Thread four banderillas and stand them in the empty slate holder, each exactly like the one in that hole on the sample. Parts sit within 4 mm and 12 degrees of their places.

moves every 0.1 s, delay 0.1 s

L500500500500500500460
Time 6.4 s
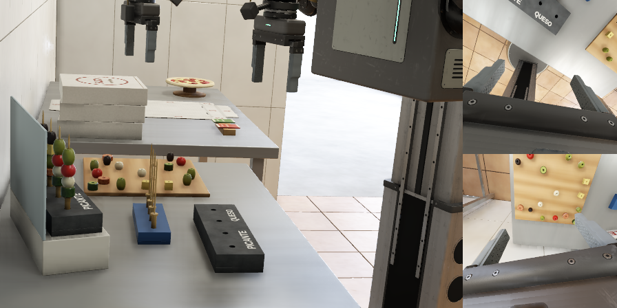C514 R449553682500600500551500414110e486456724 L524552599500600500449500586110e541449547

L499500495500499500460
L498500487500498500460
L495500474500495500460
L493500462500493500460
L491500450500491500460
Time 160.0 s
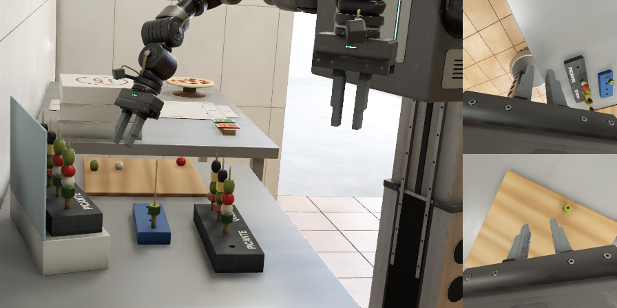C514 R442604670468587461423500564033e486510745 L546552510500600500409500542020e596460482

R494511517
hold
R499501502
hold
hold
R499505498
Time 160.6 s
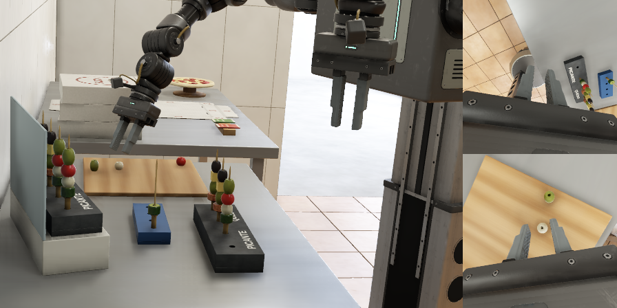C514 R440610678468586461423500564033e489511747 L546552510500600500409500542020e596460482

R499510497
R499517498
R499520499500500500497
R500520500
R500516500500500500497
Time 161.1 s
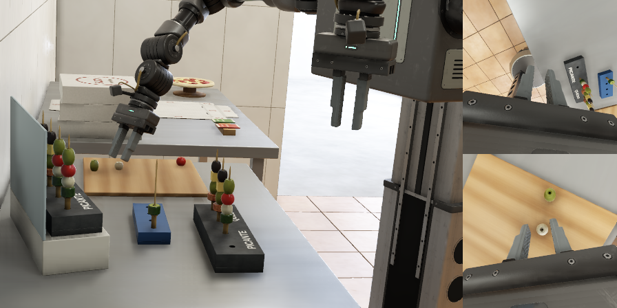C514 R440615677468587462423500564032e486513744 L546552510500600500409500542020e596460482

R500509500500500500497
hold
hold
R500500500500500500497
hold
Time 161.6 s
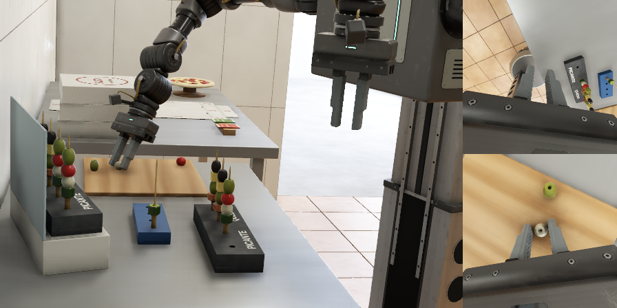C514 R440620677468587462423500564027e484514742 L546552510500600500409500542020e596460482

R500500500500500500497
hold
R500500500500500500497
hold
R500500500500500500497
R501500500500500500497
R500500500500500500497
hold
R500500500500500500497
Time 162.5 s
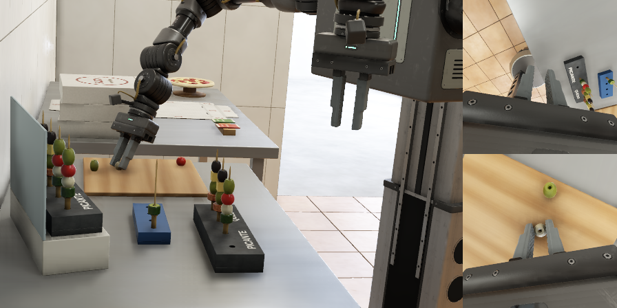C514 R440620677468587461423500564020e484514742 L546552510500600500409500542020e596460482

hold
R500495500
R500488500
R501478497
R503470491
R507468480
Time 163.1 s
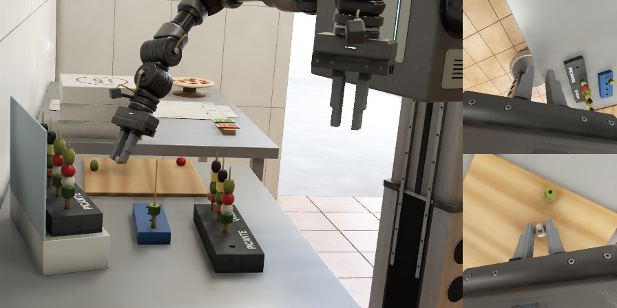C514 R440614677468587462423500564020e486513744 L545552510500600500409500542020e596460482

R512473466
R516478455
R518480448
R519481445
R519481445
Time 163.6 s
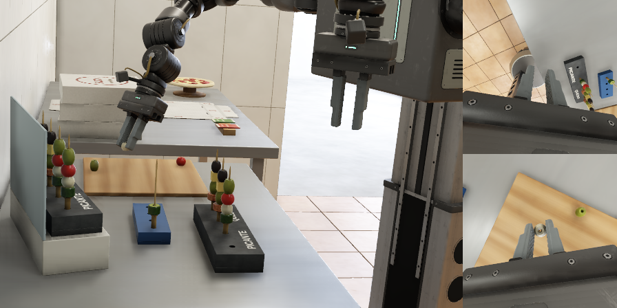C514 R446602658468587461423500564020e482511740 L546552510500600500409500542020e596460482

R519480445e466494456
R520480445e465491449
R520480445e465487442
R519481446e468486437
R519480446e471482431
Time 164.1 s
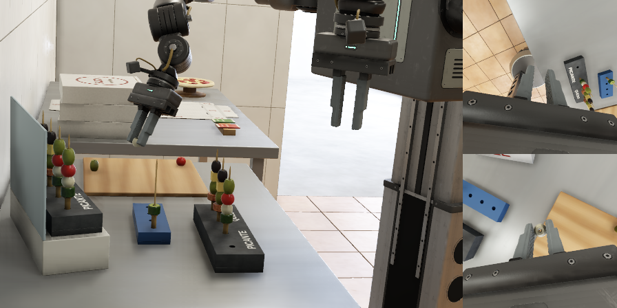C514 R455593632468586461423500564020e466508719 L546552510500600500409500542020e596459482

R519481446e478480427
R519480446
R520481446
R520482445
R520484444
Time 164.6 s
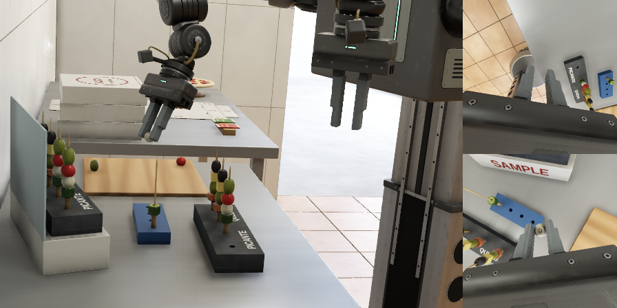C514 R465584606468587461423500564020e456499684 L546552510500600500409500542020e596459482

R519488447e507482430
R518491450
R515495459
R511497469
R506500482
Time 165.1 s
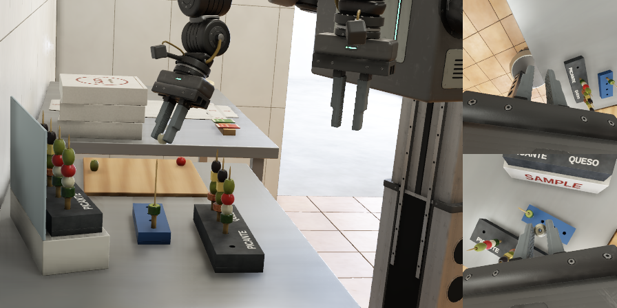C514 R473579583468587462423500564020e459492653 L546552510500600500409500542020e596459482

R502500492
hold
hold
hold
R499500492
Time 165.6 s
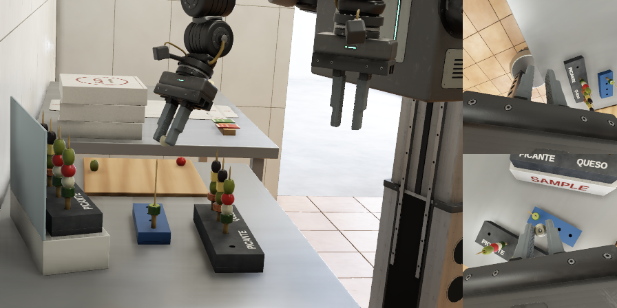C514 R474579580468587461423500564020e460492648 L546552510500600500409500542020e596459482

R497500484
R494501476
R493502474
R495507479
R497511488
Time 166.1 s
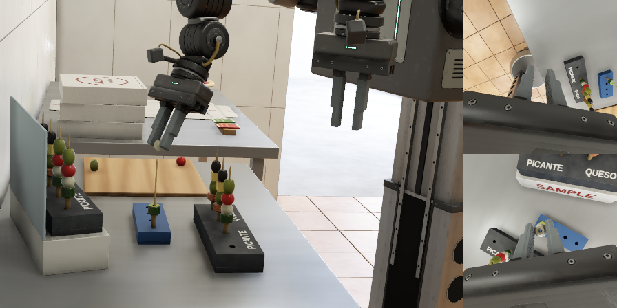C514 R472580571468587462423500564020e461493643 L546552510500600500409500542020e596459482

R499515497
R500518500
R501526501
R500533500e500524498
R500539500e501527497
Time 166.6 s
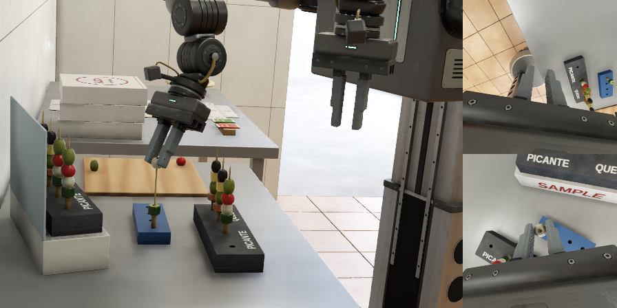C514 R471589569468587462423500564020e462500641 L546552510500600500409500542020e596459482

R500539500
R500534500
R500524500
R500512501
hold
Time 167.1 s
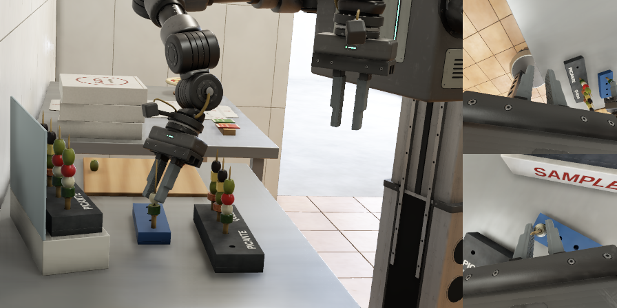C514 R471605569468587462423500564020e462512640 L545552510500600500409500542020e596459482

R500500500
hold
hold
R500500500500500500512
hold
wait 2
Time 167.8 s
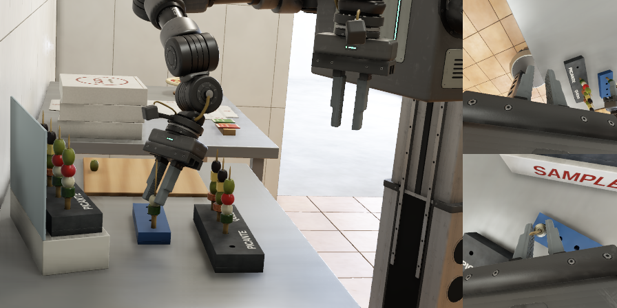C514 R471605569468587461423500564020e462513640 L546552510500600500409500542020e596459482

hold
hold
R503497503
R507493508
R510488516
R511484525
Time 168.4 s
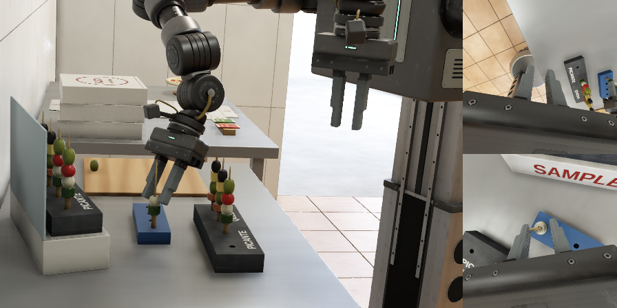C514 R472604570468587461423500564032e462512640 L546552510500600500409500542020e596459482

R504486533500500500503
R491492539
R475498547e485495556
R466502556e487499573
R467503565e492501584
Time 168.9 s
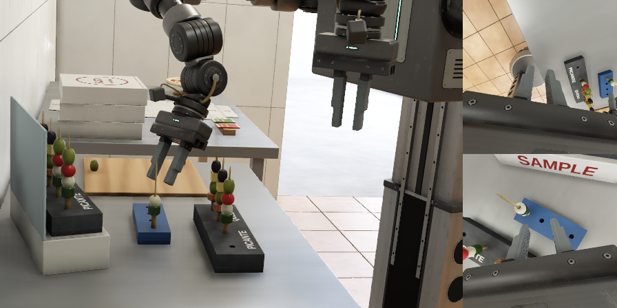C514 R471599585468587461423500564035e458508655 L546552510500600500409500542020e596459482

R476504572e499504590
R488503575e507505591
R501504577e516507591
R510504576e526509589
R514504577e535508593
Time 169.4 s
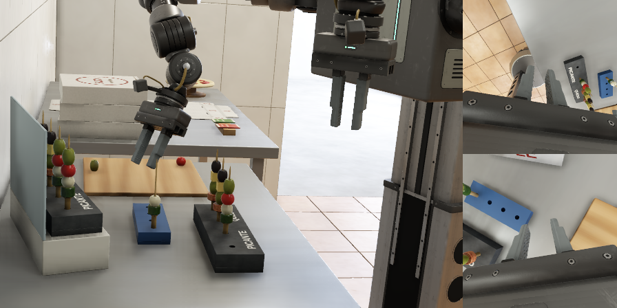C514 R462601619468587461423500564035e458510696 L545552510500600500409500542020e596460482

R516504576
R517504576
R518504577
R518504577
R517504576
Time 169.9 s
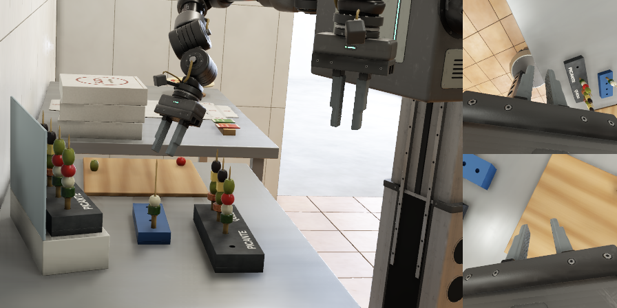C514 R469603655468587461423500564035e481513739 L545552510500600500409500542020e596460482

R516504574
R513507568
R510512559
R505515544
R501514531
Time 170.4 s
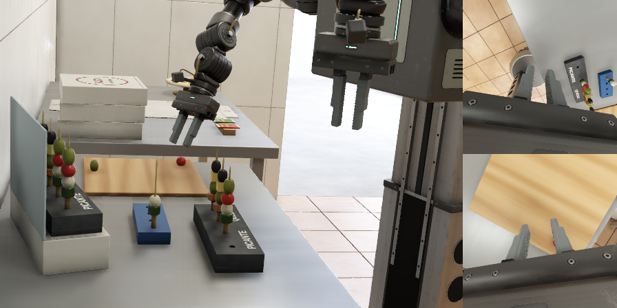C514 R476606689468587461423500564035e515506763 L546552510500600500409500542020e596460482

R499510518
R500505509
hold
hold
hold
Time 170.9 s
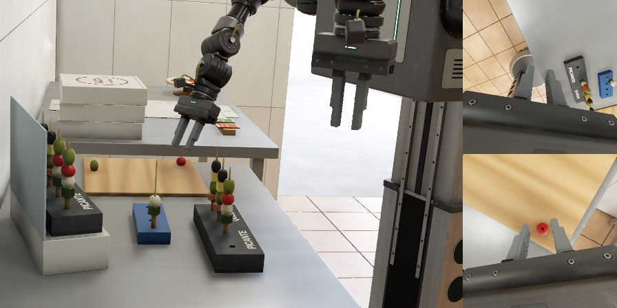C514 R477610698468587461423500564035e519504765 L545552510500600500409500542020e596460482

R498505498
R498510498e485503494
R498517498e478504491
R500520499500500501497e475504490
R500520500e477506490
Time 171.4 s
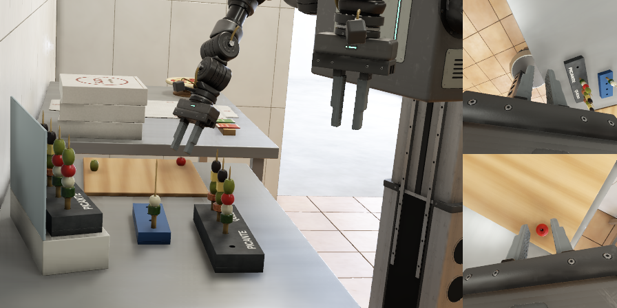C514 R476613698468587461423500564035e515505763 L546552510500600500409500542020e596459482

R500516500
R500510500
hold
hold
R501500501500500500497
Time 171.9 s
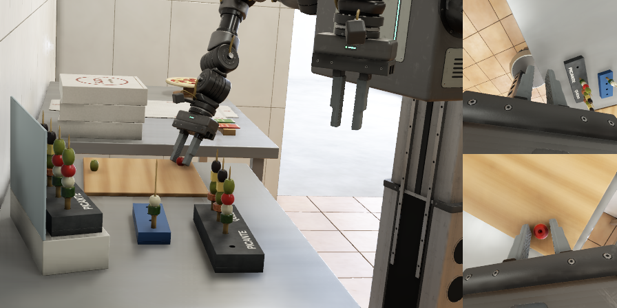C514 R476620697467586461423499564032e508508760 L546552510500600500409500542020e596459482

hold
R500500501500500500497
hold
R500500500500500500497
hold
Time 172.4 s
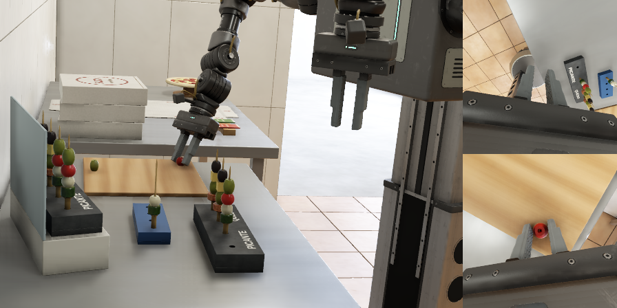C514 R476620698467586461423499564026e508507760 L546552510500600500409500542020e596459482

R500500500500500500497
hold
R500500500500500499497
R500500500500500500497
R500500500500500500497
R500500500500500500497
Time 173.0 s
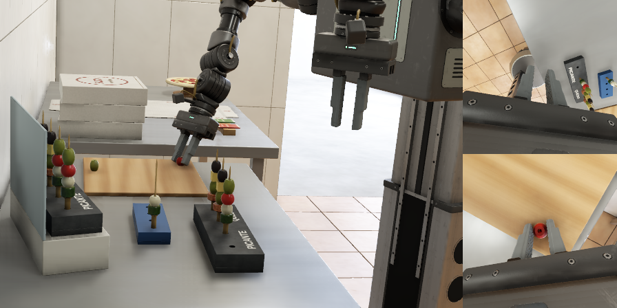C514 R476620698468586461423500564023e508507760 L546552510500600500409500542020e596459482

R500500499500500500497
hold
hold
R501500500500500500497
R501496500
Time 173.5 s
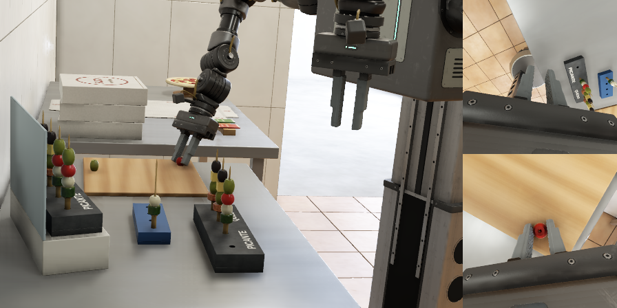C514 R476620697468586461423500564023e508508760 L546552510500600500409500542020e596459482

R500489500e506493504
R499479497e511488506 Le499499501
R500471492
R500470481
R499474467
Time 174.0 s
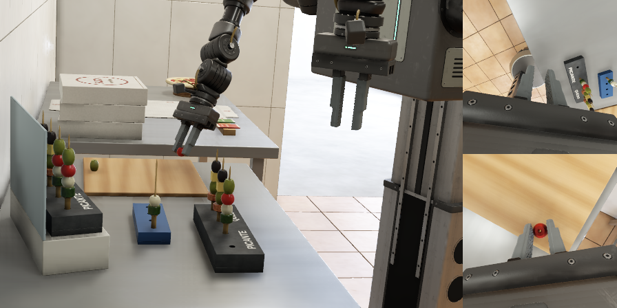C514 R476612696468586461423500564023e511504761 L545552510500600500409500542020e595459482

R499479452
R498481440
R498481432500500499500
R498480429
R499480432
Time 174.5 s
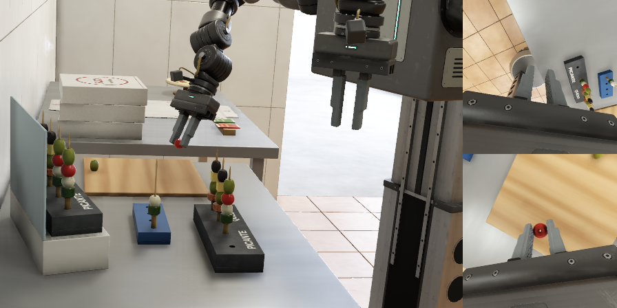C514 R476601670468586461423500564023e501508756 L546552510500600500409500542020e596459482

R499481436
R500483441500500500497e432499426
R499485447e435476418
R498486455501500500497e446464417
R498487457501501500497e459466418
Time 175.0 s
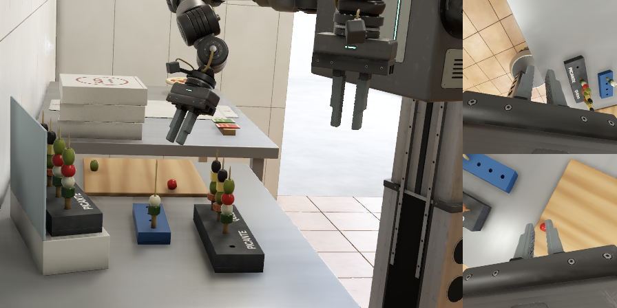C514 R475593642468586461423500563017e470512726 L545552510500600500409500542020e596459482

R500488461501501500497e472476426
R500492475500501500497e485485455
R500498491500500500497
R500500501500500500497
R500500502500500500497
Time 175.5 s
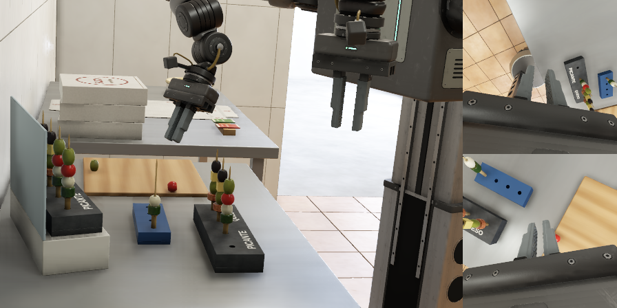C514 R475589629468586462423499564010e459502699 L546553509500600500409500542020e596459482

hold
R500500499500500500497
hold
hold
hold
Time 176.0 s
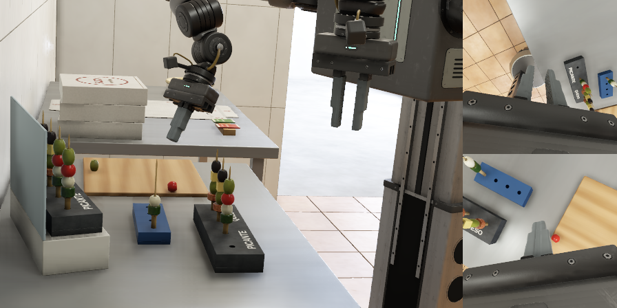C514 R475589629468587462423499564000e458501699 L546553510500600500409500542020e596459482

R500503503503504497537
R500506504507509493500
R499509506512514488500
R499511508515518484500e496483466
R499512510516520482500e497495477
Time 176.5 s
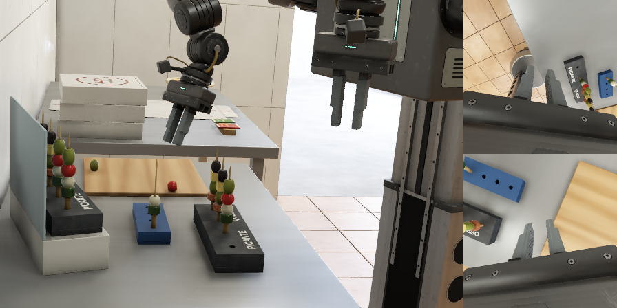C514 R474592631473593475432500573029e457497690 L546552510500600500409500542020e596459482

R500513511515520481500e498501487
R500513511513520479500
R500513510512521478500
R500511509510521477500
R501513509509520477500
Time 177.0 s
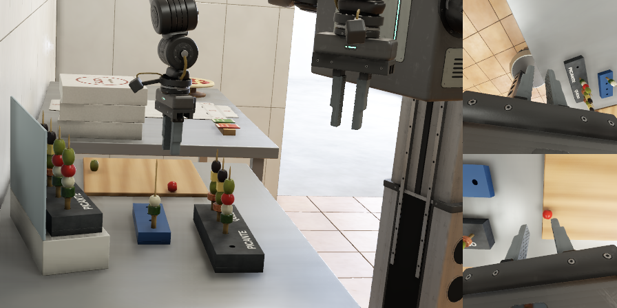C514 R474598636502600501460500592037e456496684 L545552510500600500409500542020e596459482

R501513509506520477500
R500513509505520477500
R500515509503520477500
R501517508502517479500
R502520505501512486500
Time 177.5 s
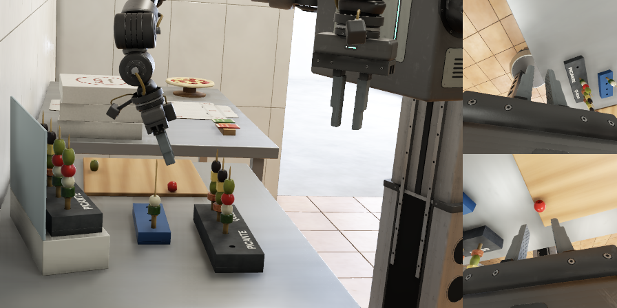C514 R474605640541591503493500600037e456504687 L546552510500600500409500542020e596459482

R503522502500506493500
R504524500500502498500
R504524500500501499500e500515493
R503523500e500513492
R502520500500500500497
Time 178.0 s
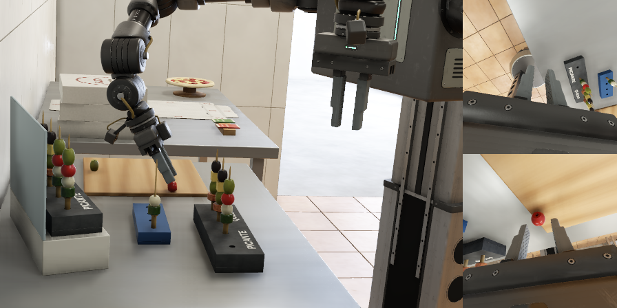C514 R476615641550586499501500600037e457514687 L546552510500600500409500542020e596459482

R502512500
hold
R500500500500500501497
hold
R500500500500500500497
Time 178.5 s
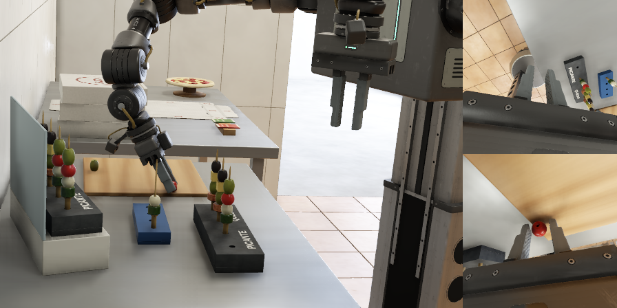C514 R476620641550587500501500600031e457517685 L546552510500600500409500542020e596459482

hold
R500500500500500500497
hold
R500499500500500500497
hold
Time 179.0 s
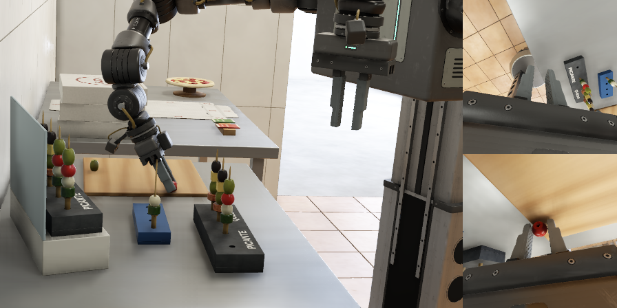C514 R476620641550587500501500600023e457517685 L546552510500600500409500542020e596459482

R500500500500500500497
hold
R500500500500500500497
R500500500500500500497
R500500500500500500497
R500500500500500500497
hold
R500500501500500500497
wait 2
R501491500
R500483500500499500500
R499474500500495500500
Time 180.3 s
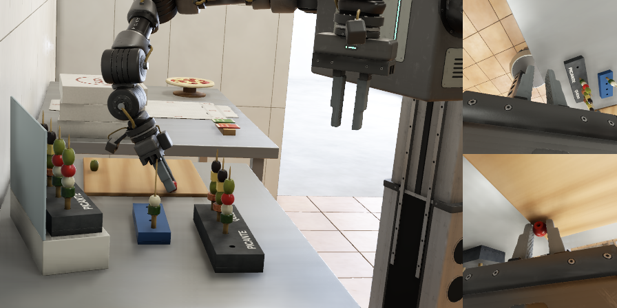C514 R476619641550587500501500600022e457517685 L546552510500600500409500542020e596459482

R499472502500490500500
R498476503500481500500
R496484505500473500500
R495492505500468500500e498493468
R494497506500467501500e499496469
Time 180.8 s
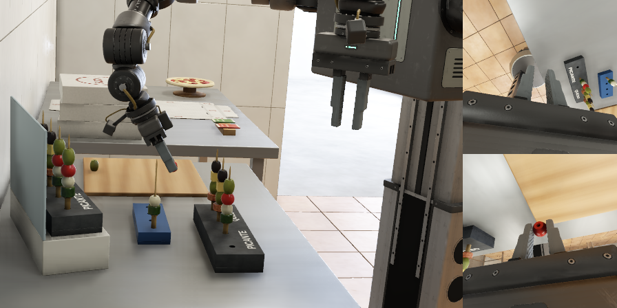C514 R475608642549587510479500598022e456508681 L546552510500600500409500542020e596459482

R495500506497469505500e499493481
R494501506494471510500
R494501506489475515500
R494502505484480519500e500494535
R494501505480486521500e503503554
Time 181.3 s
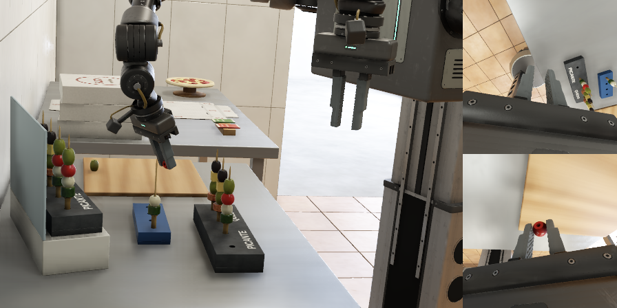C514 R472608645529593524434500576022e455504675 L546552510500600500409500542020e596459482

R494501503477491522500e507508563
R495501502475494522500e512510565 Le500499500
R496501501474496521500e519515568
R496500500474498521500e525520572
R496500500474500521500
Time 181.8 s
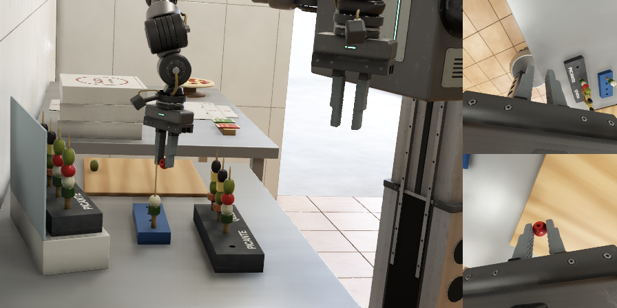C514 R470608646492599490423500564022e459507702 L545552510500600500409500542020e596459482

R496500501477501519500
R497501502479501517500
R496500501481500515500
R496501502481500515500e541529543
R495501502481500515500e535530530
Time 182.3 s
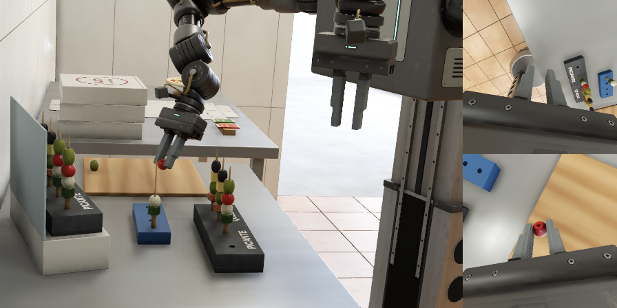C514 R469609646465583457423501564022e477520733 L546552510500600500409500542020e596459482

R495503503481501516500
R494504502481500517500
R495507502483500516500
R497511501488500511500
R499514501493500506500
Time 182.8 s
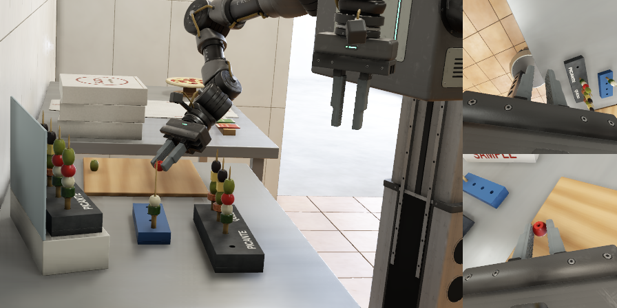C514 R467610647448557436423500564022e488534740 L546552510500600500409500542020e596459482

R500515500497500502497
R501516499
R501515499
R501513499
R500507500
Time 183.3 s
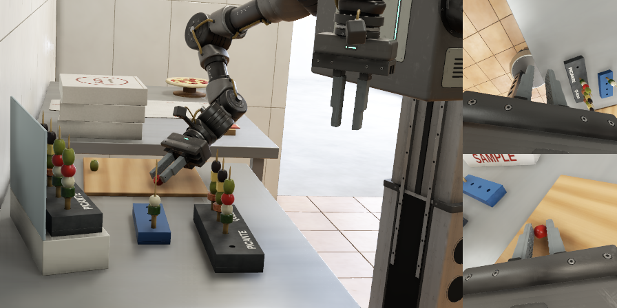C514 R467617647445550433423500564022e489541737 L546552510500600500409500542020e596459482

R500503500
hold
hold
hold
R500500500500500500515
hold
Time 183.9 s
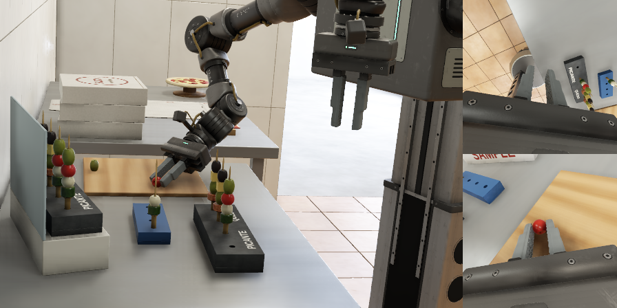C514 R467619647445550433423500564022e489542737 L546552510500600500409500542020e596459482

hold
hold
R501497501
R502492502
R503486504501500499500
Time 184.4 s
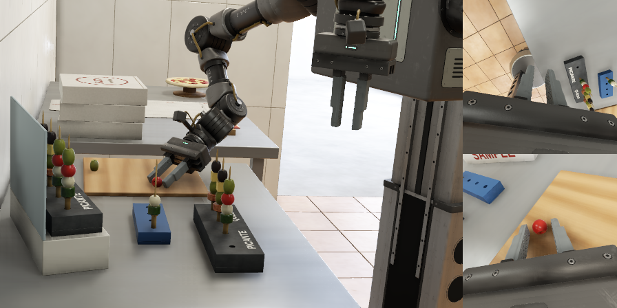C514 R467619647445550433423500564037e489542737 L546552510500600500409500542020e596459482

R503482505504500498500
R503482503508500494497
R502486500513500488500
R500491497517499485500
R498495497518499484500e481466494
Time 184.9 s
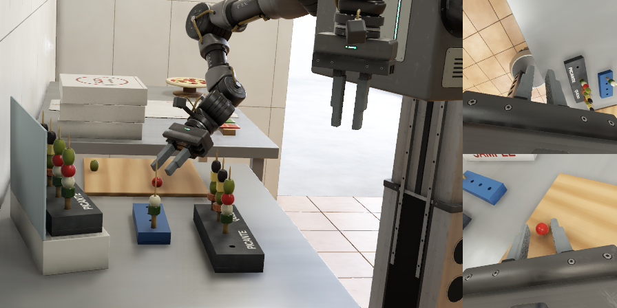C514 R468612649449560438423500564034e488533741 L546552510500600500409500542020e596459482

R498497498518499485500
R497498499516500487500
R497499500514500489500
R497499500510501493500
R498500501506501496500
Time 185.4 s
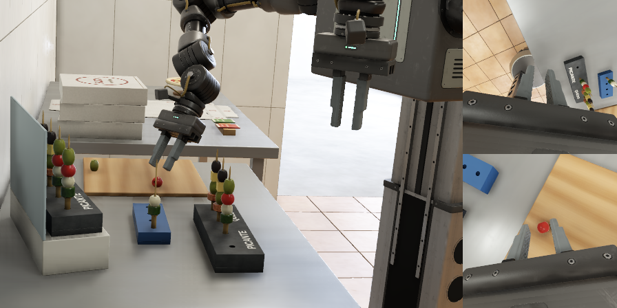C514 R467610647466583457423501563034e479521735 L546552510500600500409500542020e596459482

hold
hold
hold
R501500499505499496500
R501499498511498491500
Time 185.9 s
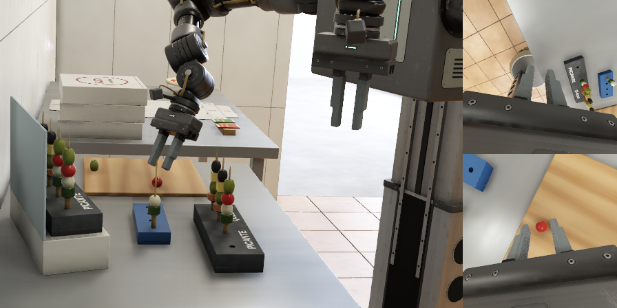C514 R467610648468587461423500564034e476520732 L546552510500600500409500542020e596459482

R499498497518497486500
R498498498523497482500
R498497500526497481500e466478430
R498496500527497480500
R499496501528496481500
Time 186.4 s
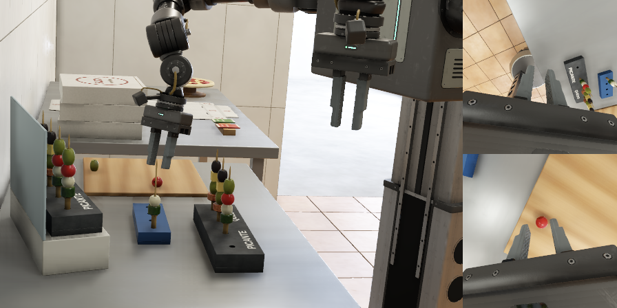C514 R467609647490599486420501560034e463513710 L545552510500600500409500542020e596459482

R500496500528496480500e483486422
R501497499528496481500e489482414
R499497499528497481500e496487411
R499499499528497482500e504497408
R500500500526497484500e512509412 Le501501500
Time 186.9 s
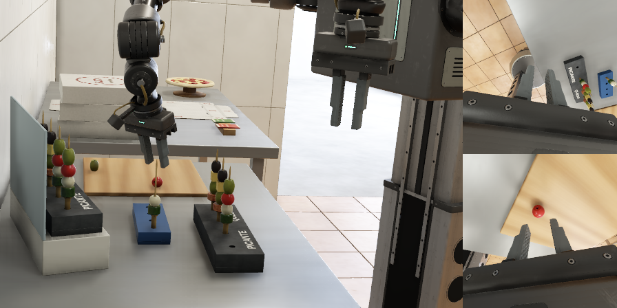C514 R466608647521593530417500555034e455506673 L545552510500600500409500542020e595459482

R500505500520497488500
R501511501513498492500e515517448
R503522504507499496500
R502523505
R502523504
